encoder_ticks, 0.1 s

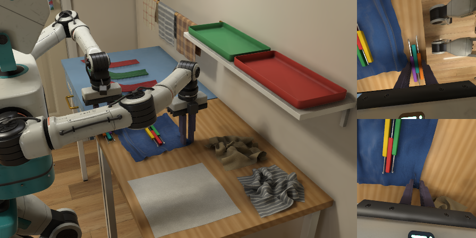R joints 97 7 -98 53 -81 88 -51, 587 -64 793, 1 0 -100, 99 10 1, 19. L joints 109 35 -104 124 -78 79 -3, 342 110 795, 0 0 -100, -100 -2 0, 33. Torso joints 199. Base. Camera 96 -1138 1554, 34 80 -50, 92 -39 0
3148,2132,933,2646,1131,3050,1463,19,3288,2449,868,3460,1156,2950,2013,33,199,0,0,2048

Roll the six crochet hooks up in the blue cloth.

3144,2141,931,2666,1129,3044,1474,15,3288,2449,868,3459,1156,2951,2012,27,199,0,0,2048
